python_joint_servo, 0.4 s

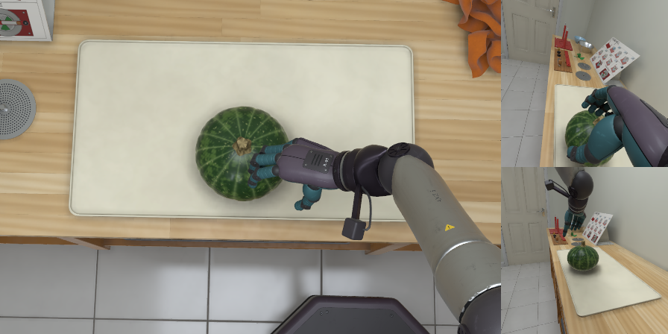R joints -6 26 4 116 -107 -51 75, 413 237 236, -24 32 -92, 44 88 20, 68, tips 15 5 124, 21 88 125, 4 88 125, -12 88 122, -27 88 109. Torso joints 764. Base. Camera 246 274 1425, 17 1 -99, 3 -100 0
arm.servo_j([-0.112, 0.456, 0.074, 2.022, -1.864, -0.886, 1.315])
arm.gripper.move(0.068)
arm.move_thumb(0.015, 0.005, 0.124)
arm.move_index(0.021, 0.088, 0.125)
arm.move_middle(0.004, 0.088, 0.125)
arm.move_ring(-0.012, 0.088, 0.122)
arm.move_little(-0.027, 0.088, 0.109)
torso.move(0.764)
base.move(0.000, 0.000, 0.000)

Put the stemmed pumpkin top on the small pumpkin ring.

arm.servo_j([-0.102, 0.422, 0.068, 2.062, -1.872, -0.900, 1.309])
arm.move_little(-0.027, 0.090, 0.109)
